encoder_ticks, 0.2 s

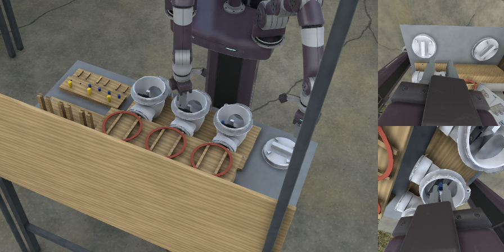R joints -26 15 54 89 0 22 70, 360 -44 186, -1 -1 -100, -70 -71 1, 11. L joints 35 39 -1 103 0 38 45, 408 434 282, 0 0 -100, 99 -17 0, 30. Torso joints 830. Base. Camera 1574 491 1559, -61 -25 -76, -41 91 3
1756,2214,2667,3063,2048,2301,2846,11,2447,2497,2032,3223,2048,2485,2565,30,830,0,0,2048

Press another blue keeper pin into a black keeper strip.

1756,2215,2667,3064,2048,2301,2847,0,2447,2497,2032,3223,2048,2485,2565,30,830,0,0,2048
